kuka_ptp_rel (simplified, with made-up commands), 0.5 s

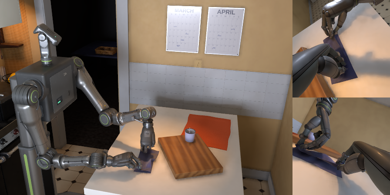R joints 1 -7 103 36 -26 -32, 656 -130 946, 67 30 -68, 69 7 72, 0, tips 17 48 149, 29 60 150, 8 61 150, -12 51 66, -26 50 60. L joints 43 -10 75 9 -110 -56, 648 40 959, -10 39 -91, -18 90 41, 0, tips 19 -50 147, 28 -68 149, 8 -67 149, -12 -51 67, -26 -50 60. Torso joints 869. Camera 1033 -1508 1992, -22 89 -39, 97 24 1

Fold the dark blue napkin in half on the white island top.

R: PTP_REL {A1 -0.09, A2 -0.13, A3 0.06, A4 -0.27, A5 -0.06, A6 -0.24}
L: PTP_REL {A1 -0.21, A2 -0.05, A3 0.22, A4 -0.06, A5 -0.02, A6 -0.36}
L: SET_thumb({thumb_x 0.1, thumb_y 3.4, thumb_z 1.0})
L: SET_index({index_x 0.2, index_y -1.7, index_z 0.6})
L: SET_middle({middle_x -0.3, middle_y -2.2, middle_z 1.0})
L: SET_ring({ring_x 0.0, ring_y 1.0, ring_z 1.7})
L: SET_little({little_x 0.2, little_y 0.2, little_z 1.8})
